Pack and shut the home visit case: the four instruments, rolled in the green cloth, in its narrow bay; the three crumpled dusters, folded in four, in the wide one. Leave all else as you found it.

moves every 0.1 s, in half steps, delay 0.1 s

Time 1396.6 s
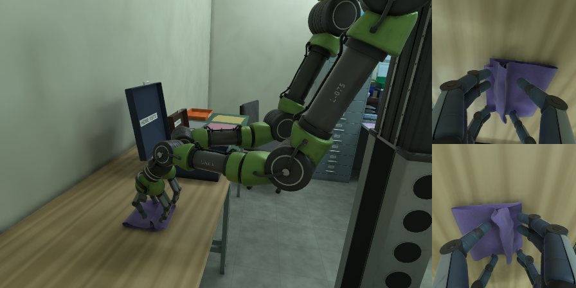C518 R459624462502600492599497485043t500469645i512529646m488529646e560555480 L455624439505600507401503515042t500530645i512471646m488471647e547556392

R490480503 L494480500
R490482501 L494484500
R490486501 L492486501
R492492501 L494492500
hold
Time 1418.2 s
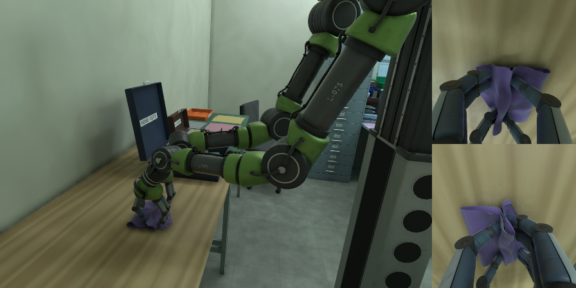C518 R457628462501600492599497484001t500491644i512510645m488509646e557554479 L454628439504600508401503515029t500519645i512473646m488472646e545555393

Rt500490502i500508502m500509501 Lt500495500i500504500m500505500
Rt500488502i500509501m500510501 Lt500495500i500504500
Rt500492502i500506501m500507501 Lt500495500i500504500m500504500
Rt500497500i500502500m500503500 Lt500495500i500504500m500504500
Rt500501500 Lt500495500i500504500m500504500
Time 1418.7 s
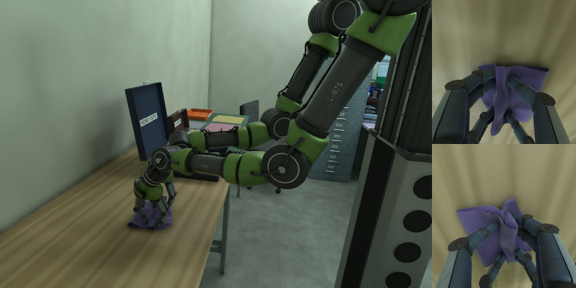C518 R457628462501600492599497484022t500480646i512519647m488519647e557554479 L454628439504600508401503515017t500512645i512478646m488478646e545555393

Rm500499500 Lt500495500i500504500m500504500
Rt500501500 Lt500495500i500504500m500504500
Lt500495500i500504500m500504500
Lt500495500i500505500m500504500
Lt500494500i500505500m500505500
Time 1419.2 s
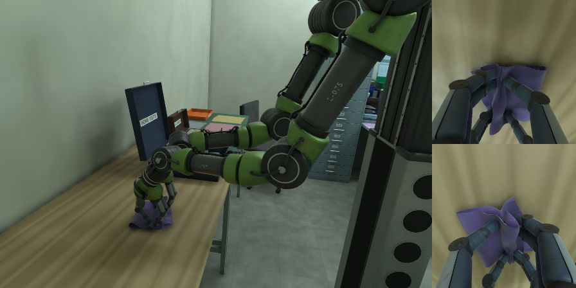C518 R457628462501600492599497484020t500481645i512518646m488518647e557554479 L454628439504600508401502515007t500507646i512482647m488482646e545555393

Li500505500m500505500
Lt500498499i500506500m500505500
Li500507499m500506499
Li500507499m500507499
Li500508499m500507499
Li500502499
Lm500507499
